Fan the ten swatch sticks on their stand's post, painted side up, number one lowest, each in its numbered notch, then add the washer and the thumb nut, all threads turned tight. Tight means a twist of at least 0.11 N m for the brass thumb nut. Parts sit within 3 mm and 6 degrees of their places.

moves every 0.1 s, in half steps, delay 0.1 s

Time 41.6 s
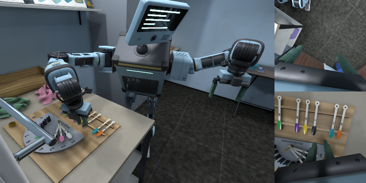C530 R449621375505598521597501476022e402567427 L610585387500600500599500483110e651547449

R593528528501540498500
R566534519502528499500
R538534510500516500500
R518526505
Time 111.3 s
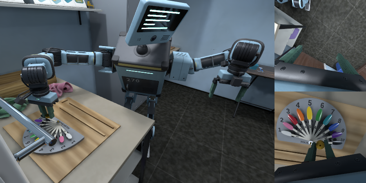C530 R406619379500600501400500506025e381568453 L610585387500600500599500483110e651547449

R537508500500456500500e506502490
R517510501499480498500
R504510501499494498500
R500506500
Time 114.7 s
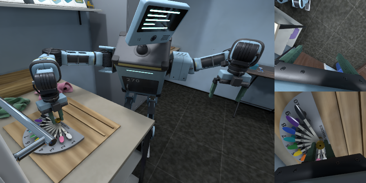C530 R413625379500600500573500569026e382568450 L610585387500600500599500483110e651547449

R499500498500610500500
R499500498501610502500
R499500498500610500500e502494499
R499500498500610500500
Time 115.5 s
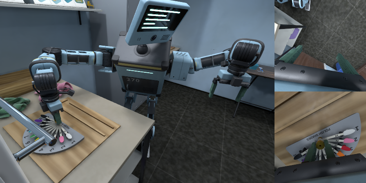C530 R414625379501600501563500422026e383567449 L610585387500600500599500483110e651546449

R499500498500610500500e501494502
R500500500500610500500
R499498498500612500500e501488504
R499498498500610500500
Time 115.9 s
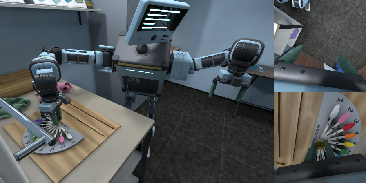C530 R414625379500600501486501401026e383565449 L610585387500600500599500483110e651546449

R499498498501602502500
R499498498499566502500
R500498500498524501500
hold
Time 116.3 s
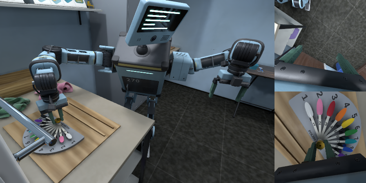C530 R414625379500600501426500433026e383564449 L610585387500600500599500483110e651547449

hold
R500500500500454500511
R500500500500408500500e500500500
R500500500500392500500
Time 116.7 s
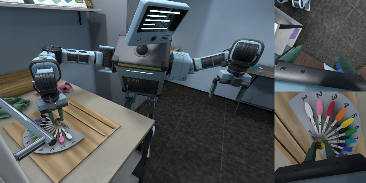C530 R414625379500600500434500425032e383565450 L610585387500600500599500483110e651547449

R500500500500392500500
R498502501502392499500e500504500
R498500501500392500500
R500498500500392500500
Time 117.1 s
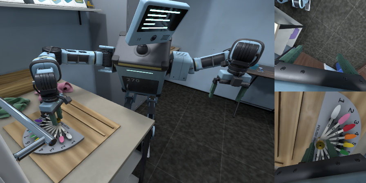C530 R413625379500600501509501400037e383566450 L610585387500600500599500483110e651547449

R500500500500390500500e499506498
R500500500500392500500
R500500500500392500500e500502500
R500502500500392500500
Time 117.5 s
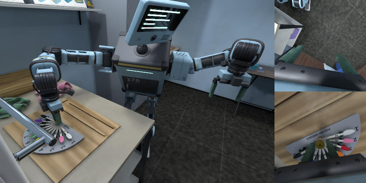C530 R413625378500600500579500438037e382567450 L610585387500600500599500483110e651546449

R499500498500390500500
R500500500500390500500e498504499
R500500500500390500500
R500500500500392500500e499500498
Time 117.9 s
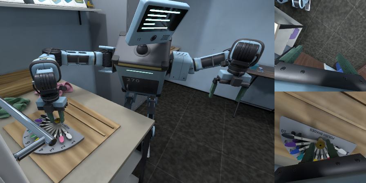C530 R413625378500600500599500515037e382568450 L610585387500600500599500483110e651546449

R500502500500392500500
R500500500500392500500
R501500502500392500500e499500498
R500500500500392500500
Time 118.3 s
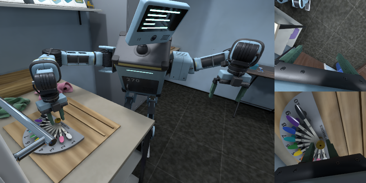C530 R413625378500600500557500582037e382569450 L610585387500600500599500483110e651546449

R502498499500390500500
R500500500500390500500e499500498
R500500500500392500500
R500500500500392500500
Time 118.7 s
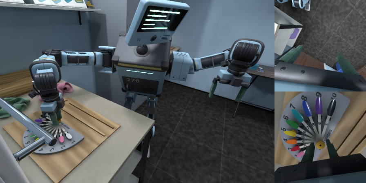C530 R413625378500600500479500598037e382569450 L610585387500600500599500483110e651547449

R500500500500392500500e500502500
R498500501500390500500
R500500500500390500500
R500502500500392500500e499502502
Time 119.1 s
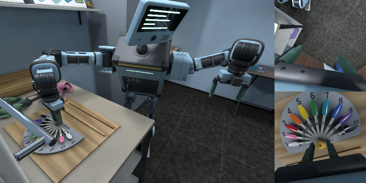C530 R413625378500600500414500552037e382570449 L610585387500600500599500483110e651546449

R500500500500398500500
R500500500500420500500
R500502500500458500487
R500500500500522500500
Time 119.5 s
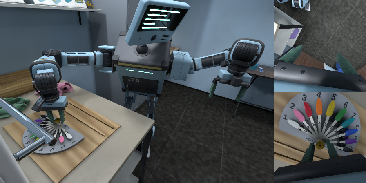C530 R413625379500600501402500482037e382571449 L610585387500600500599500483110e651546449

R500500500500580500500e500496500
R500500500500608500500
R500500500500612500500e501494498
R500500500500612500500
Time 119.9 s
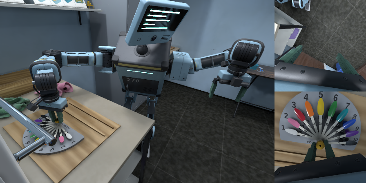C530 R413625379500600501403500526026e382571449 L610585387500600501599500483110e651547449

R500500500500612500500
R500500500500610500500e501494498
R500500500501610502500
R500500500501612502500
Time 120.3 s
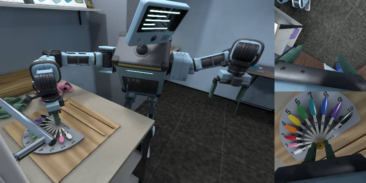C530 R413625379501600501454500589026e382570450 L610585387500600500599500483110e651547449

R500500500500612500500e500494500
R500500500500612500500
R500500500500612500500
R500500500500612500500e500496500
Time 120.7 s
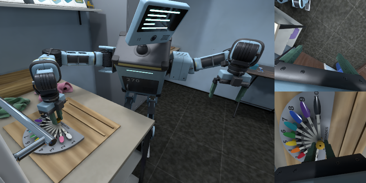C530 R413625379500600500535499594026e382569450 L610585387500600500599500483110e651546449

R500500500500612500500
R499500498500612500500e499492498
R499500498500612500500
R499500498501612502500
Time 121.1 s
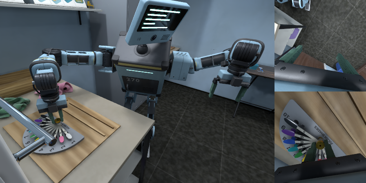C530 R413625379500600500593499537026e382568450 L610585387500600500599500483110e651546449

R500500500501612502500e502494499 Le498500501
R500500500500610500500
R500500500500610500500e501494502
R499500498500612500500
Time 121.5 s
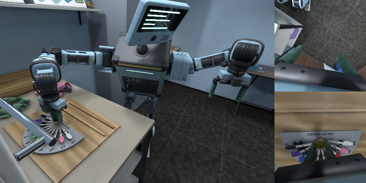C530 R414625379500600501590500456026e382567449 L610585387500600500599500483110e651546450

R499500498498612501500e501492502
R499500498498612501500
R500500500500612500500
R500500500500612500500e502492499
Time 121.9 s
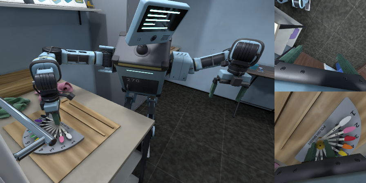C530 R414625379500600500527500404026e383566450 L610585387500600500599500483110e651546450

R500500500500610500500
R500500500500612500500
R500500500500604500500e502492499
R500500500500564500500
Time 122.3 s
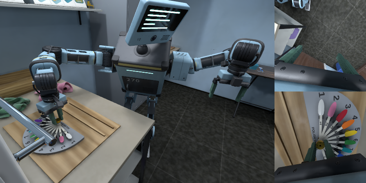C530 R414625379500600500447500415026e383565450 L610585387500600500599500483110e651546450

R500500500500524500500
hold
hold
R500500500500454500511
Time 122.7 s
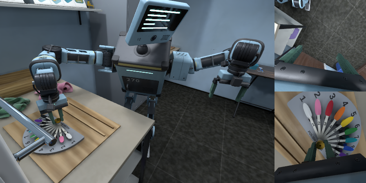C530 R413625379500600500424500434026e383564450 L610585387500600500599500483110e651546450

R500500500500408500500
R500500500500392500500
R500500500500392500500e500502500
R500500500500390500500
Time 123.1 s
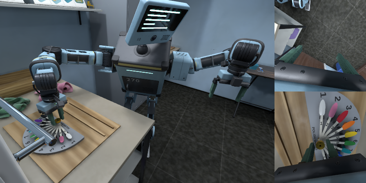C530 R414625379500600500468500405037e383566450 L610585387500600500599500483110e651546450

R500498500500390500500
R498500501500392500500e499502502
R499500498500392500500
R500500500500392500500
